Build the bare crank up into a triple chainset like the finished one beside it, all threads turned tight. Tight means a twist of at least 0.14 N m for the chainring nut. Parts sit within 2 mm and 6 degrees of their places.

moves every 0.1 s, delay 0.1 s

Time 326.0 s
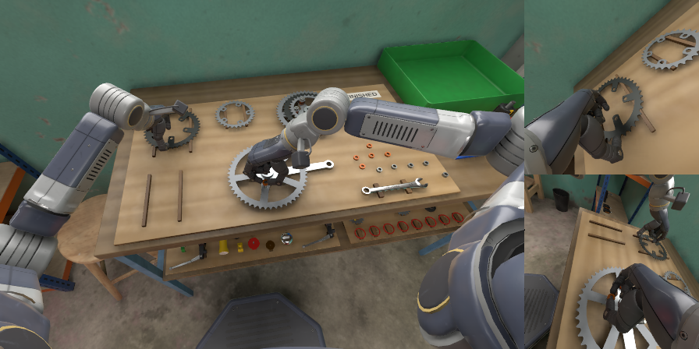C556 R501624329501598480405506529003t517533607i519558608m506545566r490542559l479541553e599565308 L433626369500600500513500401035t515488611i515418612m506456574r490459566l479461560e397599278

R500507499
R500507499
R501505500
R500503499
R500502499
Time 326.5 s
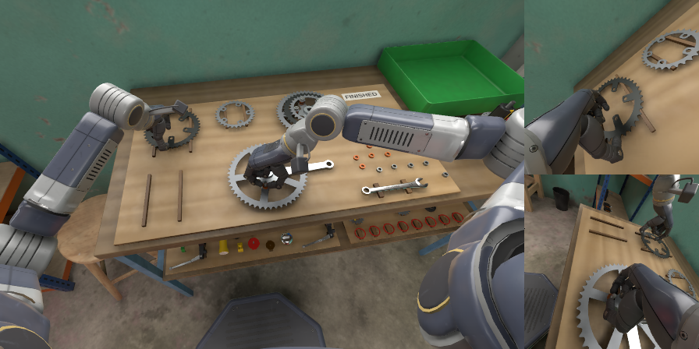C556 R501628329501598480405506529003t517533607i519558608m506545566r490542559l479541553e599567308 L433626369500600500513500401035t515488611i515418612m506456574r490459566l479461560e397599278

hold
hold
hold
Rt500502499i500498499
Rt501500500i500499500
R500499499t500498500i500502500
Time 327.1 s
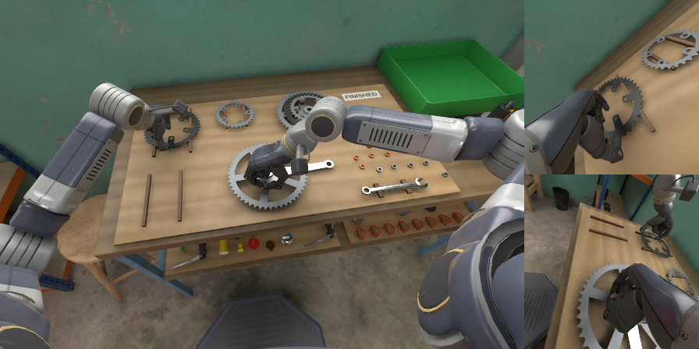C556 R501628329501598480405506529003t517533607i518558608m506545566r490542559l479541553e599567308 L433626369500600500513500401035t515488611i515418612m506456574r490459566l479461560e397599278

Rt500497500i500503500
Rt500495500i500506500
Rt500494500i499509500m500499504r500500502l500499502
Rt500496500m500499505l500499504
Rm500500506
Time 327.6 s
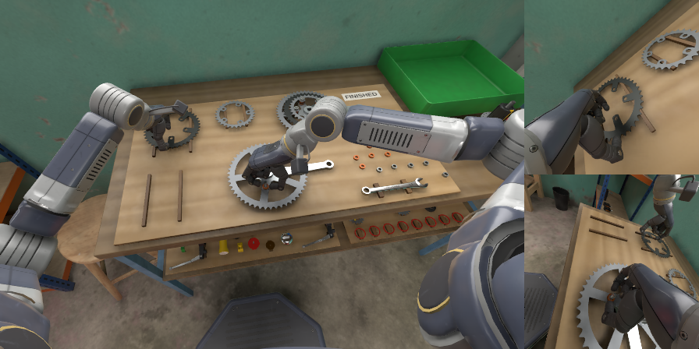C556 R501628329501598480405506529013t517527607i518565608m506544568r490542560l478541554e599567308 L433626369500600500513500401035t515488611i515418612m506456574r490459566l479461560e397599278

Rm500500504r500500502
Rt500500499m500500503r500500502l500500502
R500499499
R500498499r500500502
R500496499i500499499m500500501r500500502
R500492499
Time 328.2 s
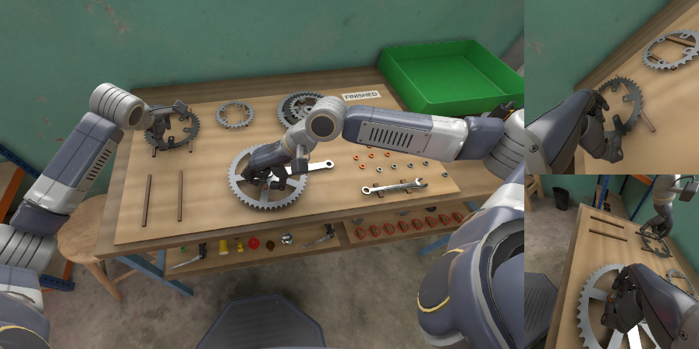C556 R501628329501598480405506529015t517526606i518568608m506544574r490542563l478540558e599567308 L433626369500600500513500401035t515488611i515418612m506456574r490459566l479461560e397599278

R501487499l501499501
R502482499r500499501
R510481503501502500500e507487495
R523484509501505500500r500499501
R536489514502507500500r500499501
